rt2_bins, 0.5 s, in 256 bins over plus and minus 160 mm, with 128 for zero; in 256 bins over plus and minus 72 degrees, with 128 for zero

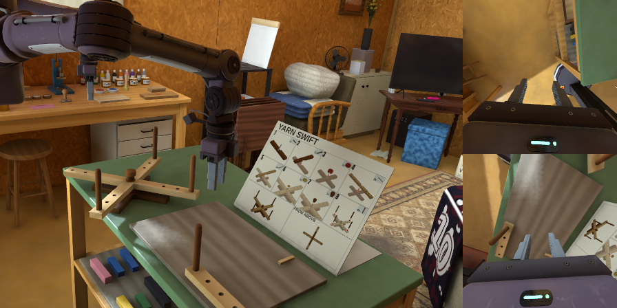R 485 -471 197, 0 0 -100, 85 53 0, 36. L 448 386 206, 0 0 -100, -30 -95 0, 52. Base. Camera -64 -1270 647, 55 75 -36, 82 -56 9

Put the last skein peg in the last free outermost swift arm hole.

0 62 68 125 128 128 128 172 128 128 128 128 128 128 134 128 128 128
